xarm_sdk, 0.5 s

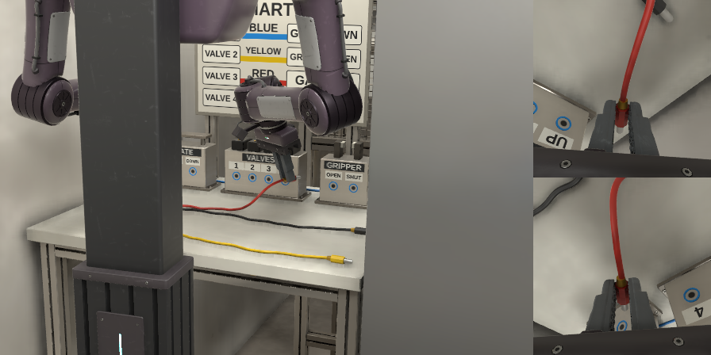R 468 -105 91, 24 -20 -95, 64 77 0, 13. L 504 266 90, 28 15 -95, -47 88 0, 13. Base. Camera -1107 -499 478, 94 26 -24, 27 -96 1
right.set_servo_cartesian([468.2, -105.1, 91.2, 180.0, 18.5, 140.3])
right.set_gripper_position(98)
left.set_servo_cartesian([504.2, 266.0, 89.8, -179.9, 18.2, -151.7])
left.set_gripper_position(97)
base.move(0.0, 0.0, 0.0)

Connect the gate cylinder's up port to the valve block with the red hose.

right.set_servo_cartesian([478.7, -32.0, 80.4, 179.9, 18.3, 161.8])
right.set_gripper_position(0)
left.set_servo_cartesian([512.7, 241.5, 73.0, -180.1, 18.2, -173.2])
left.set_gripper_position(0)
base.move(0.1, 0.0, 0.0)
